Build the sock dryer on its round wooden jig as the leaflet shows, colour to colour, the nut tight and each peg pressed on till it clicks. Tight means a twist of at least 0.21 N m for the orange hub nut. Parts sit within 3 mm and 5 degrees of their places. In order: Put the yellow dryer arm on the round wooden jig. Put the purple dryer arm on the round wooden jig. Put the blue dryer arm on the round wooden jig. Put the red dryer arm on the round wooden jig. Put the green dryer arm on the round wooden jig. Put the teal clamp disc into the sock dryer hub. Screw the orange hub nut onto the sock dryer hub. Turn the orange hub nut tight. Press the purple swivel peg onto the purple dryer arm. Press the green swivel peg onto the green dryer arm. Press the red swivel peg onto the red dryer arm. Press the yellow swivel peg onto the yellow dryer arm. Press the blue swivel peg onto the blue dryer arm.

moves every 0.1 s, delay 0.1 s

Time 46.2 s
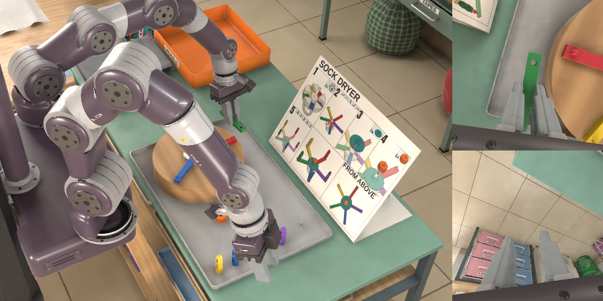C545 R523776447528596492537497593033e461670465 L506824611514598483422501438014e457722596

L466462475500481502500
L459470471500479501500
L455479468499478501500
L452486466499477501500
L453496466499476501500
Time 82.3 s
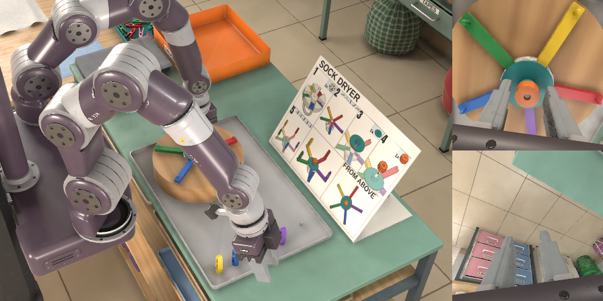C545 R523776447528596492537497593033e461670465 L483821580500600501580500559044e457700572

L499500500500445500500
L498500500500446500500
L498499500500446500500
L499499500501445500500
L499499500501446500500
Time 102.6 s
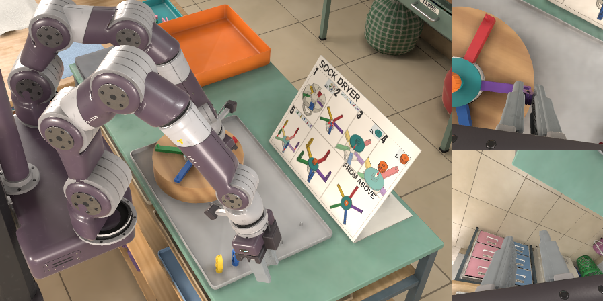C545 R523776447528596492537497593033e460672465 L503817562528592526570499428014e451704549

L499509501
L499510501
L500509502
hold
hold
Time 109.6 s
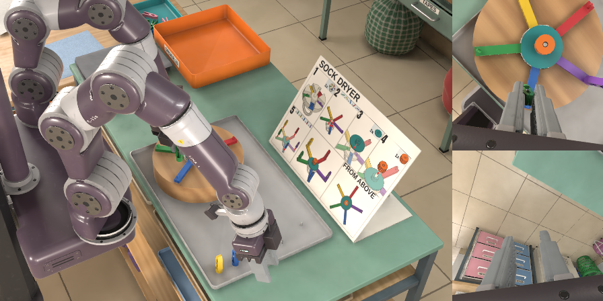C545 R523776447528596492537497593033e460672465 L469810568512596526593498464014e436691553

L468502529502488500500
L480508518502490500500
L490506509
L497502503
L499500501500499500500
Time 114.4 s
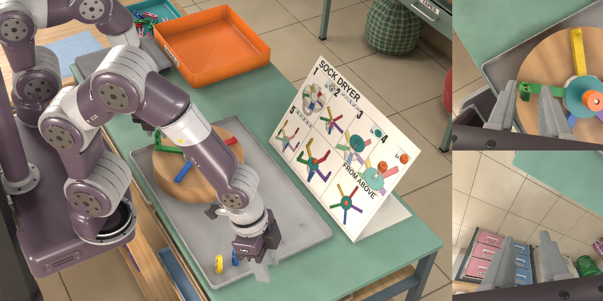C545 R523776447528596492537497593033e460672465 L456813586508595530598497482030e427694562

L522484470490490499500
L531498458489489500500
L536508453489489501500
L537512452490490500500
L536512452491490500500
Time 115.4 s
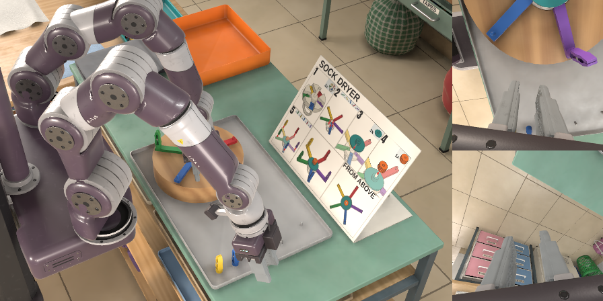C545 R523776447528596492537497593033e460672465 L490814541505600500598495522024e456695545

L538511451489490496500
L537510451489490496500
L536510452489491497500
L533511455489491497500
L525513467490492497500
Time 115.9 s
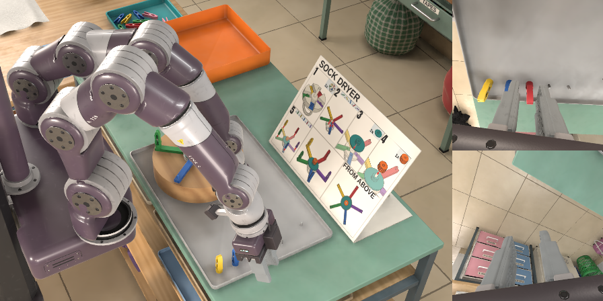C545 R523776447528596492537497593033e460672465 L510820514510598484592497540024e463709535

L514514480491493498500
L506509491
hold
hold
L499499500499500499500
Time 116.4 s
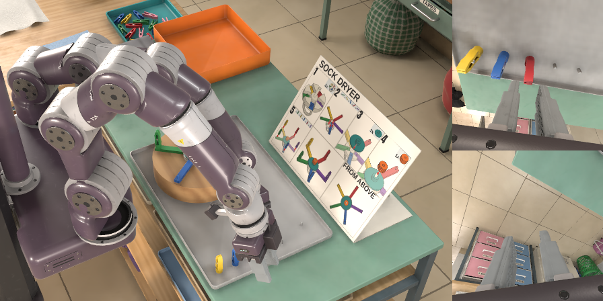C545 R523776447528596492537497593033e460672465 L518826504514595474587500549024e466718532

hold
hold
L498507501
L498515501
L498516500
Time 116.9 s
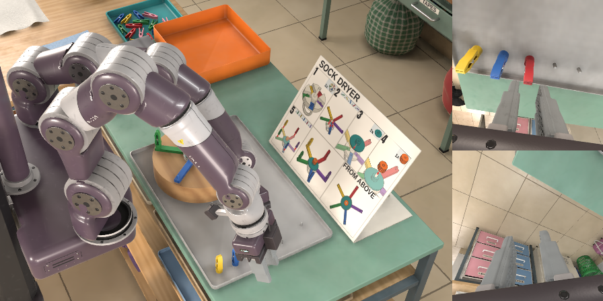C545 R523776447528596492537497593033e460672465 L518827504515595473587500549024e466720533

L498514500
L499512500
L498510501
L499504501
hold
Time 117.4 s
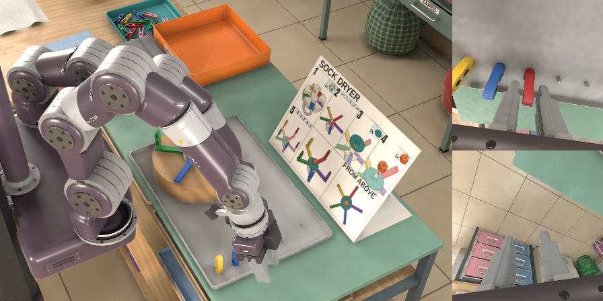C545 R523776447528596492537497593033e460672465 L518835504515595473587500549024e468726532

hold
L498499500500500500476
hold
hold
hold
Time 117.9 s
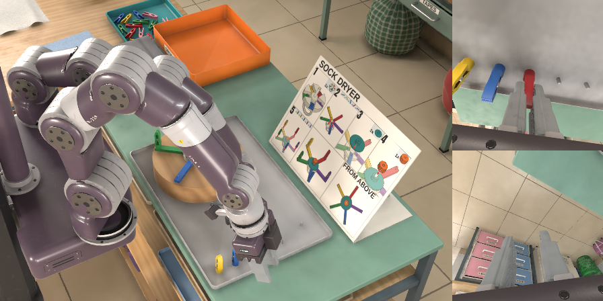C545 R523776447528596492537497593033e460672465 L518835504515595473587500549011e468727532

hold
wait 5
L498489501
L498479503500497501500
L498471511501489502500
L497467522502481503500
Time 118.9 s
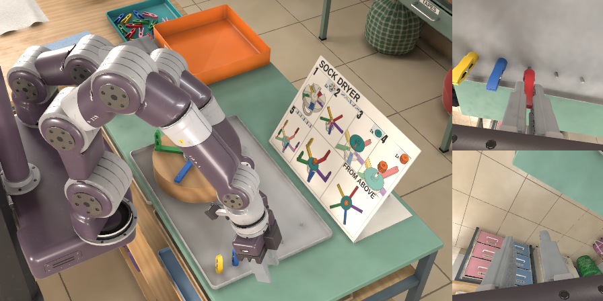C545 R523776447528596492537497593033e460672465 L518829505515595474585501553011e467722533

L495471538503475504500
L493478553503473504500
L492484560502474503500
L492487563502474502500
L492488564503473501500
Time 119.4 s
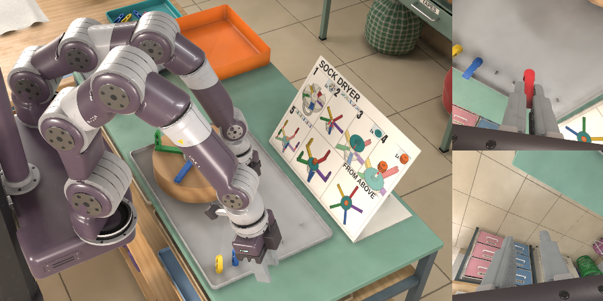C545 R523776447528596492537497593033e460672465 L515817530520597485552502585011e464706543

L491488563503474501500
L491488563502473500500
L492488563502473499500
L492488563502474498500
L491488563501474498500
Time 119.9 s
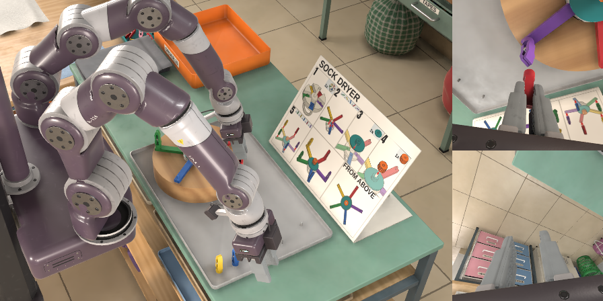C545 R523776447528596492537497593033e460672465 L512811565524597499504500600011e459698560

L492492561501474497500
L492498556501475497500
L494507541501479497500
L497515523501485497500
L498512510501492498500
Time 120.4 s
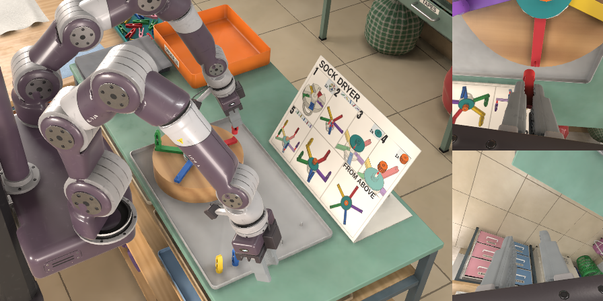C545 R523776447528596492537497593033e460672465 L508811592527596510462501592011e456697574

L499503503500497499500
hold
hold
L497503500501500500500
L495506499
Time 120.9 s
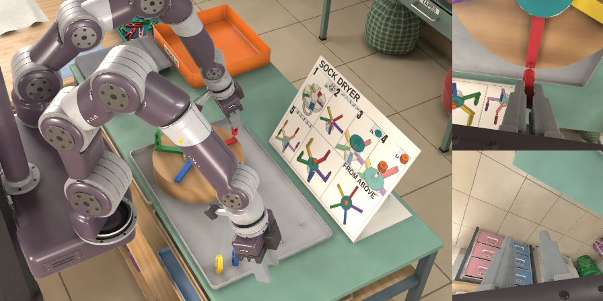C545 R523776447528596492537497593033e460672465 L508813593527595512457501590011e457700575

L497505499
L498504500
L498504500
L499504500
L499505500
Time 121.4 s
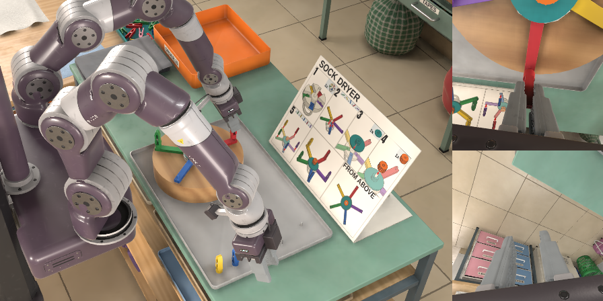C545 R523776447528596492537497593033e460672465 L507816593527595513457500590011e457702575

L499506500
L499507500
L499508500
L499510501
L500510501
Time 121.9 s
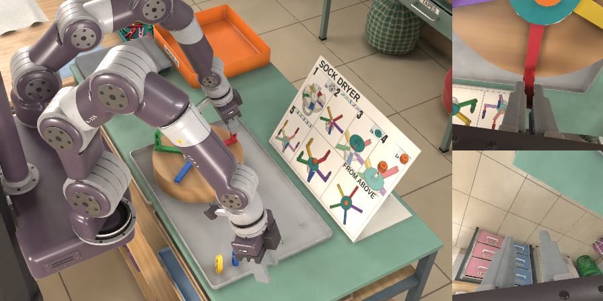C545 R523776447528596492537497593033e460672465 L508818593528595513457500590011e458704575

hold
hold
L499508501
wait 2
L499503499
L499500498
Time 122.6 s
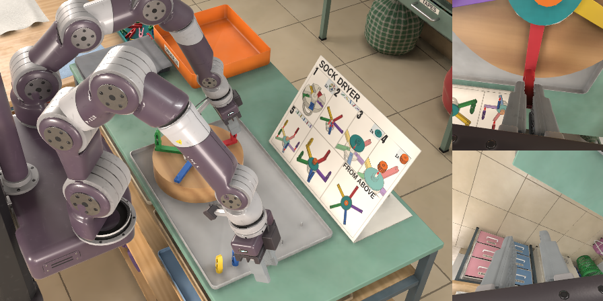C545 R523776447528596492537497593033e460672465 L508818593528595513457500590011e458704575

L499499498
L499499498
L499499499500500499500
L498499499500500499519
hold
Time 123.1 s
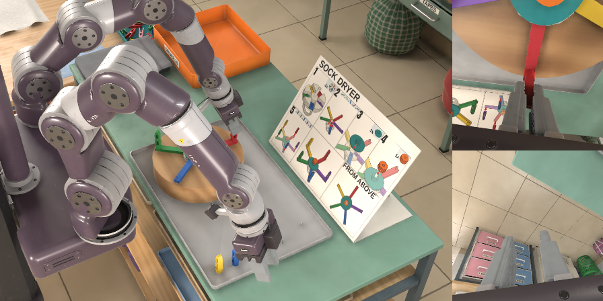C545 R523776447528596492537497593033e460672465 L508818593527595513457500590011e458704575

hold
hold
hold
hold
L499487500
L499474499499498500500
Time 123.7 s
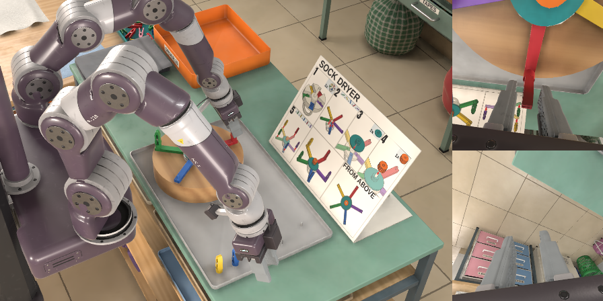C545 R523776447528596492537497593033e460672465 L508818593528595513457500590030e458704575

L498466492495491500500
L497465481490482500494
L496475463487476500500
L495488446486474500500
L494500439486474501500
